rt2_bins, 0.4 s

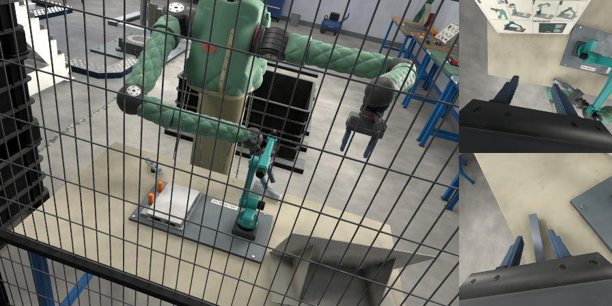R 480 403 65, 19 57 -80, 95 -32 0, 50. L 635 639 403, 1 -1 -100, 0 -100 1, 66. Base. Camera 1680 408 929, -83 -14 -54, -27 95 17

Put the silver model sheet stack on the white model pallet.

0 128 128 104 128 128 128 140 128 128 128 128 128 128 102 128 128 128
